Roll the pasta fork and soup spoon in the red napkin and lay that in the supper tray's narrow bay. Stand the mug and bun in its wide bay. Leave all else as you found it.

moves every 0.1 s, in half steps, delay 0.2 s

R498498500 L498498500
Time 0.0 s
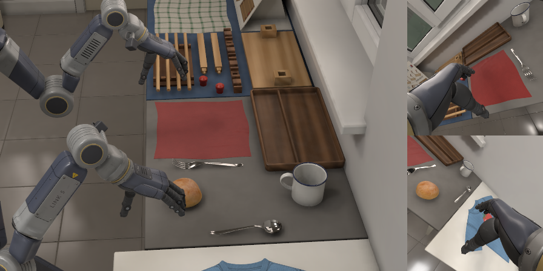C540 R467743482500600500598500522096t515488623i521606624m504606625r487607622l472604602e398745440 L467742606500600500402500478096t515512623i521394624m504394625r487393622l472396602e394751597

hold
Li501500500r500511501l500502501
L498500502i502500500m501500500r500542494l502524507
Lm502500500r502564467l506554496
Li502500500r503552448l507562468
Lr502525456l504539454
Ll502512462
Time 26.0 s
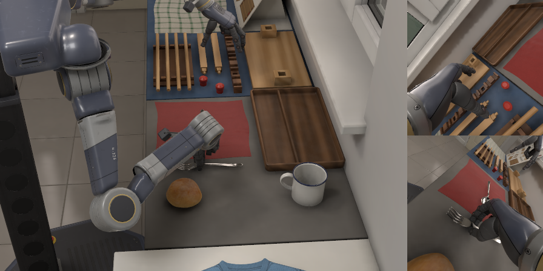C540 R492785567500600500499500600009t515533625i524560625m506555625r490540564l479539558e447745483 L509756672500600500402500520096t515512623i524395624m506394625r490460567l479461560e411724697

R498462498l500501499
R498470498
R498482500
hold
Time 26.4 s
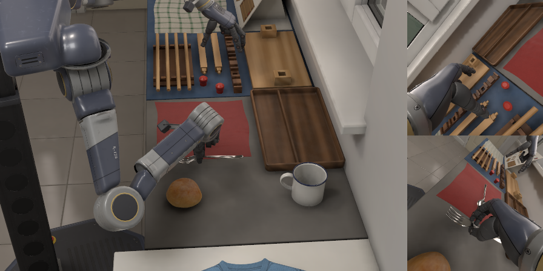C540 R492778567500600500499500600009t515533625i524560625m506554625r490541562l479540556e450743482 L509756672500600500402500520096t515512623i524395624m506394625r490460567l479461560e411724697

hold
hold
R498484500500502500500
R500466502500504500500
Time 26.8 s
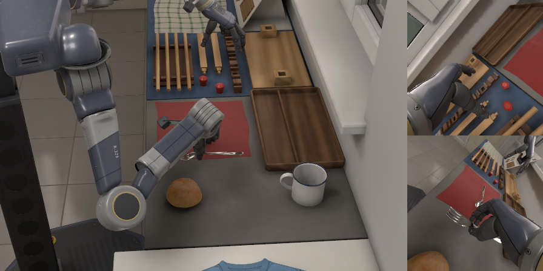C540 R492776567500600500499500600009t515533625i524560625m507554625r490541562l479540556e450743482 L509756672500600500402500520096t515512623i524395624m506394625r490460567l479461560e411724697

R501456512500512500500
R503456525500522500500
R507474543500538500500
R509496558500550500500
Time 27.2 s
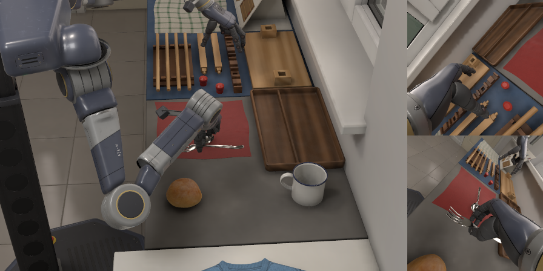C540 R493768570500600500508500600009t515533625i524560625m507554625r490541562l479540556e454742483 L509756672500600500402500520096t515512623i524395624m506394625r490460567l479461560e411724697

R511510564500558498500
R510514566500560498500
R510516568500562500500
R510518568500562500500
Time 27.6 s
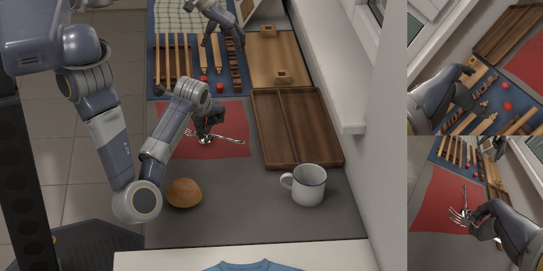C540 R495769581500600500542500591009t515533625i524560625m507554625r490541562l479540556e458747489 L509756672500600500402500520096t515512623i524395624m506394625r490460567l479461560e411724697

R510520568500562498500
R510520568500562498500
R510520568500562498500
R510522566500560500500e543496596
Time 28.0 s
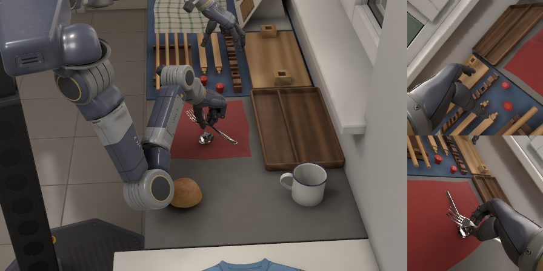C540 R498773596500600500578500562009t515533625i524560625m507554625r490541562l479540556e463755508 L509756672500600500402500520096t515512623i524395624m506394625r490460567l479461560e411724697

R509524558500554500500
R508528549500546498500
R504534533500530498500
R500534516500516498500
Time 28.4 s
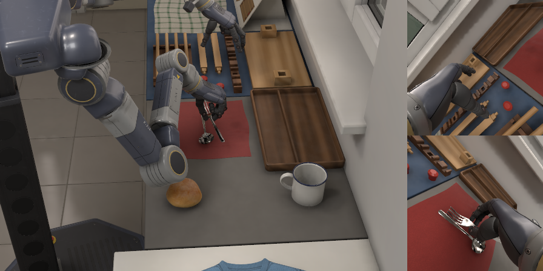C540 R500779611500600500598500520009t515533625i524560625m507554625r490541562l479540556e471755532 L509756672500600500402500520096t515512623i524395624m506394625r490460567l479461560e411724698

R500526504
R498516500502502500500t501503499m500499500
R498508496t500501500i500499500m500499500
Rt500499500i500501500m500501500
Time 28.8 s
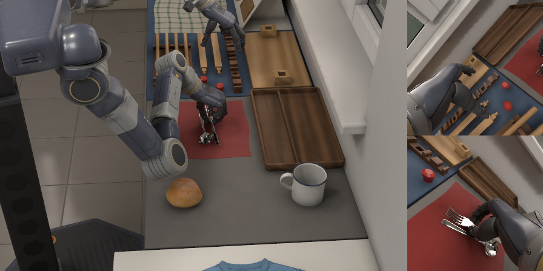C540 R501785614500600500599500513009t515533624i524560625m507555625r490541562l479540556e470755535 L509756672500600500402500520096t515512623i524395624m506394625r490460567l479461560e411724698

Rt500498500i500502500m500502500
Rt500498500i500502500
hold
Rt500499500i500499500m500504500r500500501l500500501
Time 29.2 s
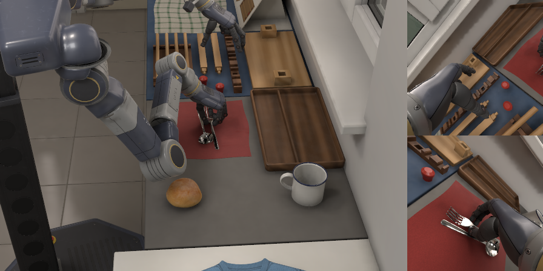C540 R501785614500600500599500513012t515531625i524561625m507556625r490541562l479540556e469756534 L509756672500600500402500520096t515512623i524395624m506394625r490460567l479461560e411724698

Rt500501500i500499500m500504500
Rm500504500r500500502l500500502
Rr500500502l500499502
Rt500501500l500499502
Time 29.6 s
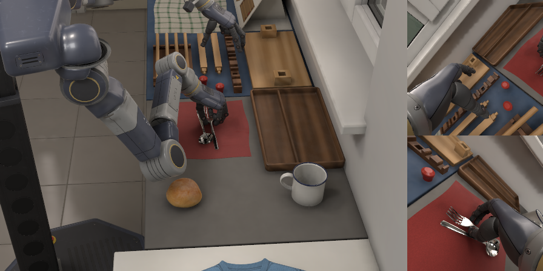C540 R501785614500600500599500513015t515531625i524561625m507560625r490541563l479540557e469756534 L509756672500600500402500520096t515512623i524395624m506394625r490460567l479461560e411724698

Rr500500502
Rl500500501
Rr500499501
R500498498
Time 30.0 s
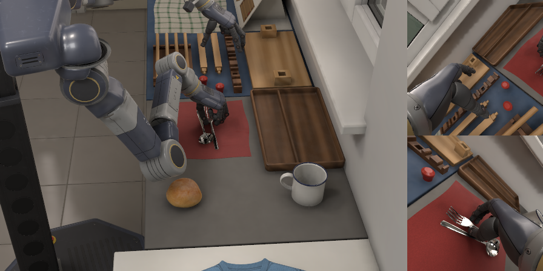C540 R501785614500600500599500513014t515532625i524561625m507561625r490541565l478539559e470756534 L509756672500600500402500520096t515512623i524395624m506394625r490460567l479461560e411724698

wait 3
R498490498 L501506488t500492501i500511501m500508500
R500478496t500497500i500504500m500504500 L503514474t500488501i500515501m500512500
R503466490500498500500t500488500i500512500m500512500 L507524455t500488501i500513500m500512500
R511462479500496500500i500512500m500512500e516490488 L511534441t500488500i500511500m500512500
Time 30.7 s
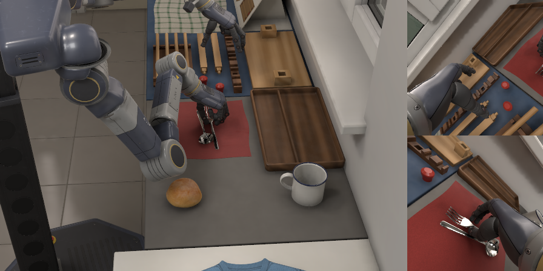C540 R501784614500600500599500513014t515532625i524561625m507561625r490540566l478539559e470756534 L510757671500600500402500520096t515511623i524397625m506395625r490460567l479461560e412724697

R523470458500492500500e506496464 L512540431500500498500t500487500i500512500m500512500
R536484438500490500500e489506444 L513542427t500487500i500513500m500512500
R541496422500488500500e472512430 L513544427t500488500i500511500m500512500
R546502417500486500500e462512427 L513544429t500490500i500505500m500510500
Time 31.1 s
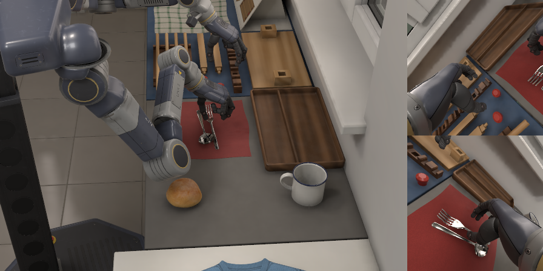C540 R504777609500600500599500516037t515521625i524573625m507573625r490540566l478539559e472754531 L512764660500600500402500520066t515494624i524415625m506412625r490460567l479461560e415728694

R548504417500486500500e459508435 L512542433t500497500i500503500m500505500
R543504425500486500500e464504443 L512536437500502500500t500498500m500504500
R533504442500490500500 L508528453i500502500m500501500
R521502462500494500500 L504518470t500492499i499505499m500504499r500500498l500500499
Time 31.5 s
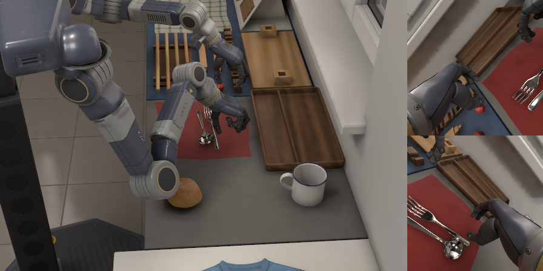C540 R514778592500600500597500526039t515520625i524573625m507574625r490540566l478539559e464757516 L515774645500600500402500520042t515482624i524425625m506424625r490460567l479461560e422733688

R508500483 L500508486t500498500i500501500m500501500r500500499l501500500
R501498494 L498502496i500499500
Lr500500501l500500501
hold
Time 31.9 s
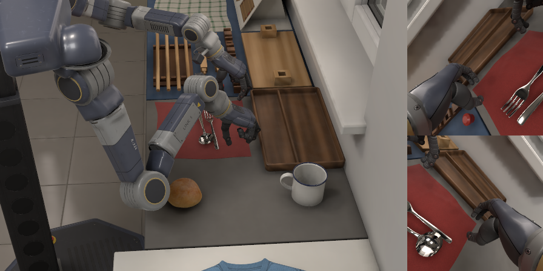C540 R519778583500600500595500531039t515520625i524573625m507574625r490540566l478539559e460757510 L517778637500600500402500521035t515478624i523429625m506427625r490460565l479461559e425735685

R498502500
R498508500 L500506498
R498516500 L500516498
R500524502 L500526496500502498500
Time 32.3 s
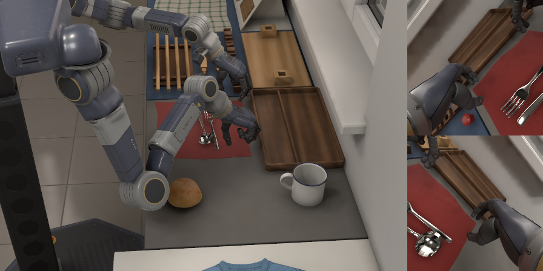C540 R519779583500600500595500531039t515520625i524573625m507574625r490540566l478539559e459757510 L517779637500600500402500521038t515480624i524426625m506427625r490460566l478461560e425736684

R500530502500502500500 L502530496
R498526500 L500524498
R498516498 L500516498
R498506498500500498500
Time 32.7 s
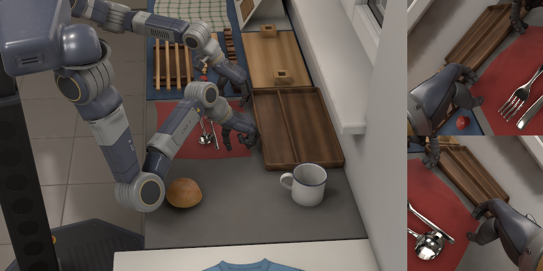C540 R519784583500600500595500530039t515520625i524573625m507574625r490540566l478539559e457758511 L517784637501600500402501521038t515480624i524426625m506427625r490460566l478461560e424738683

hold
hold
hold
R498500500 L498500500
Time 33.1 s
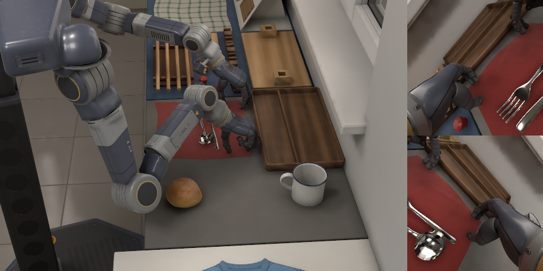C540 R519786583500600500595500530039t515520625i524573625m507574625r490540566l478539559e455759511 L518786637501600500402501521038t515480624i524426625m506427625r490460566l478461560e424738682

R498504500 L498504500
R498506500 L498506500
R498508500 L498508500
Rt500506500i500495500m500495500 Lt500495500i500505500m500505500
hold
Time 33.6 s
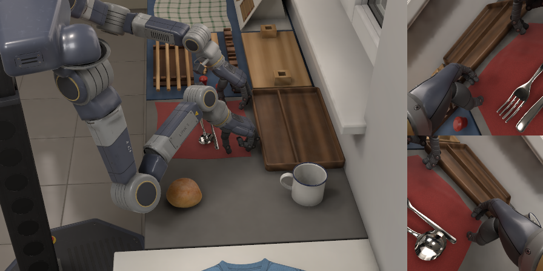C540 R519786583501600500595499530039t515520624i524574625m507574625r490540566l478539559e455759511 L517786637501600500402501521038t515480624i524426625m506427625r490460566l478461560e424739682

R500506500i500495500m500495500 Lm500505500
Rt501506500i500494500m500495500 Lt500495500i500505500m500505500
Rt501507500m500495500 Lt500495500i500505500m500505500
Ri500494500m500495500 Lt500494500i500505500m500505500
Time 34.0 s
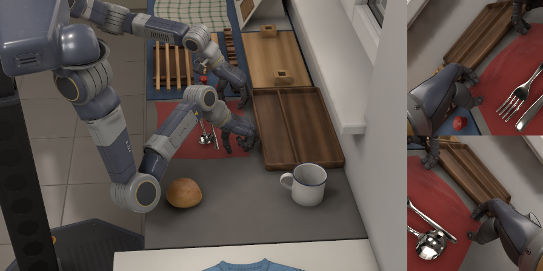C540 R519786583500600500595500530031t514522625i524569626m507569625r490540566l478539559e455759511 L517786636501600500402501521032t515479625i524431625m506432625r490460566l478461560e424739682

Rt501508499i500494500m500495500 L500508500500500500500t501493500i500505500m500505500
R502506498t501509499i500494500m500495500 Lt501493500i500505500m500505500
Ri500494500m500495500 Lt501492499i500505500m500505500
R500504500t500506500i500494500m500495500 Lt501491499i500505500m500505500
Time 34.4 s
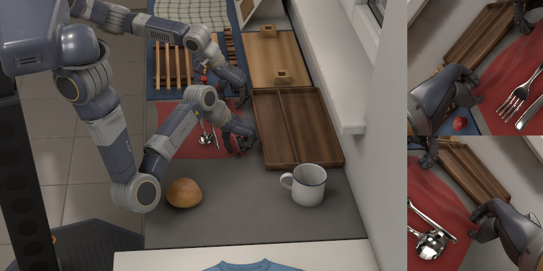C540 R519786583500600500595500530021t514526625i524562626m507562625r490540566l478539559e455759511 L517786636500600500402500522024t514476625i524437625m506438625r490460566l478461560e424738682

R498506500t500505500i500494500m500495500 L500506500i500505500m500505500
Rt500505500i499494500m500495500 Lt500493500i500505500m500505500
Rt500507500i499493500m500495500 L498506500t500495500i500505500m500505500
Rt500507500i500493499m500495500 Lt500495500i500505500m500505500
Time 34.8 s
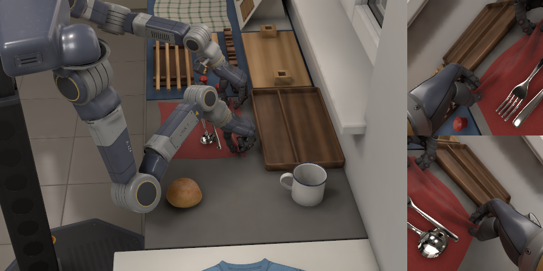C540 R519786583501600500595499530008t515532625i524555626m507556625r490540566l478539559e455759511 L518786636500600500402500522011t515469624i524443626m506444625r490460566l478461560e424738682

Rt500508499i500494498m500494500 L498508502t500493500i500506500m500505500
Rt500509499m500494500 Lt500493500i500506499m500505500
Rt500510499 Lt500492500m500504500
R502506498t501510497m499497498 Lt500491499
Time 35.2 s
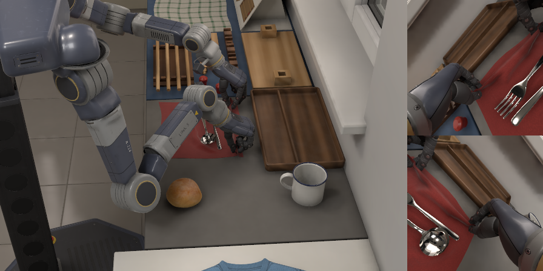C540 R519786583500600500595500530000t515536626i524548625m507550626r490540566l478539559e455759511 L517786636501600500402501522001t515466625i524449626m506450626r490460566l478461560e424739682

Rt502519494i497494498m498493496r500501498l501500498 Lt500490497i499502499m500503498
Rt503527489i496490495m498489493r500500497 L500508500t501482494i497507497m500507496r500500498l501500498
Rt503528489i496489495m499488494l501501497 Lt502475490i496510496m499511494r500500497
Rr500500497 Lt502472489i496512495m498512493l501500497
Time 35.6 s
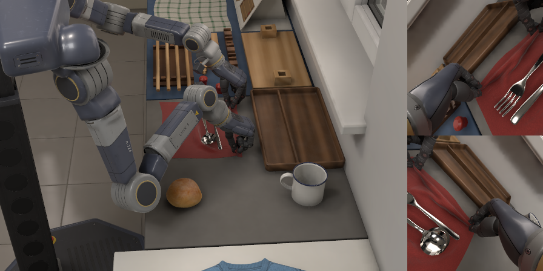C540 R519786583500600500595500530000t515538626i524549625m506549626r490541564l479539558e455759511 L517786636501600500402501522000t515463626i524451625m507451626r490460566l478461560e424738682

Rr500500497l500500498 Lr500500497l501500497
Rl500500498 Lr500500497
Rr500500497l500500498 Lr500500497l501500498
Rl500501498 Li495510496r500500497l500500498
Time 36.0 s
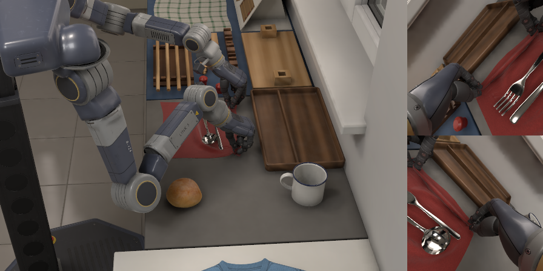C540 R519786583500600500595500530000t515540625i526549625m503547625r491540561l479540555e455759511 L517786636501600500402501522000t516463626i525453625m508452626r490460563l479461556e424739682

Rr499501497l500501498 Ll500500498
R498502500l500501498 L498504502r500499497l500500498
R498496500l500501498 L496500502l500499498
R494486499r500501499 L492490501r500499498
R488474497 L486478502r500499498l500499499
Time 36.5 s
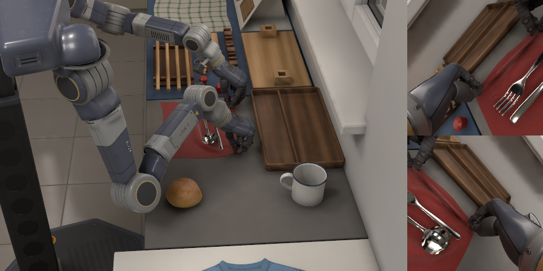C540 R519786583500600500595500530000t515541625i526549625m503547625r490541558l478541552e455759511 L517786636501600500402501522000t516463626i526453624m508452626r490460559l479461554e424739682

R486472498r500501499 L484470502l500499499
R486478498r500501499 L486476502r500499499
R490486497 L492486503r499499499l500499499
R496494498r500501499 L496494502
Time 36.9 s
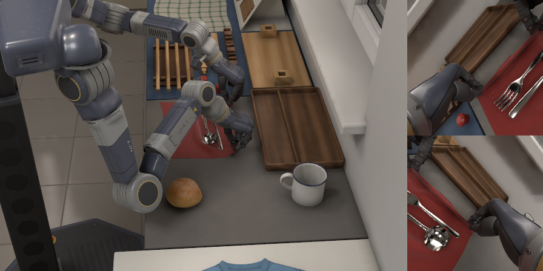C540 R518782583500600500595499530000t515541625i526549625m503547625r490542557l478542551e456759511 L515782637501600500402501521000t516463626i526453624m508452626r490459557l478459552e423738684

Lr500498499
hold
hold
R492494497500500498500 L492494501500500498500
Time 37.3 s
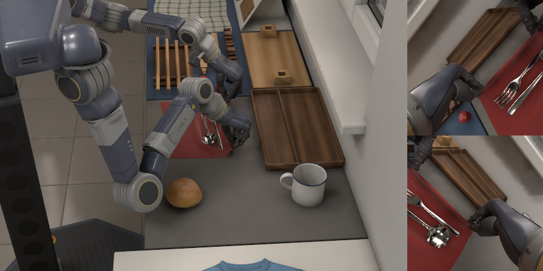C540 R517780583500600500595500530000t515541625i526549625m503547625r490543556l478542551e456759511 L514780637501600500402501521000t516463626i526453625m508452626r490457556l478458551e422738684

R484490496500500496500 L484486500500502496500
R472486497499500494500 L470480500501502492500
R462486495499500490500e466512498 L458480501501500490500
R454492495501500488500t502524490e448516498 L450488500501500490500e445518507
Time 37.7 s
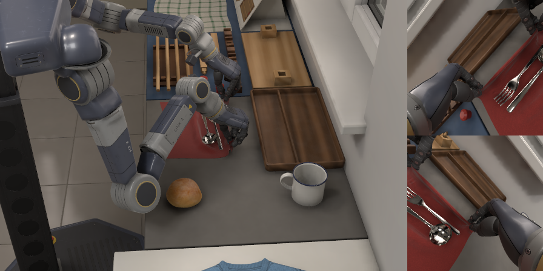C540 R514778583503600500595497530000t515541625i526549625m503547625r490543556l478542551e453760511 L511778637504600500403504522000t516463626i526453625m508452626r490457556l478458551e418739685

R453498492501500488500e440514495 L446500500501500488500e437520503
R454504495499500490500e454504482 L445510502501500490500e430524496
R456510495499500490500e480490465 L447514502501500492500
R460514495 L454514501501500494500
